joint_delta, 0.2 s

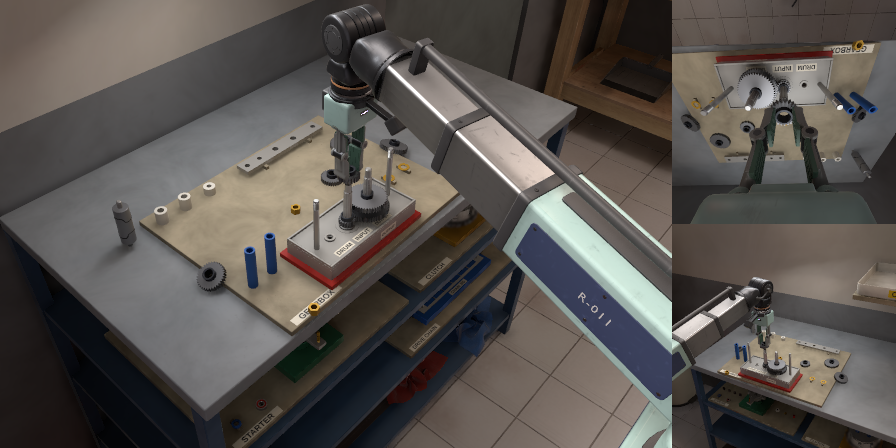R joints 11 103 108 108 0 -103 -12, 698 -121 185, 0 1 -100, -2 100 1, 21. Torso joints 614. Base. Camera 125 540 826, 50 -55 -66, -73 -68 1

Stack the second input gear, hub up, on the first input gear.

R500495499499500506527490 B500500500
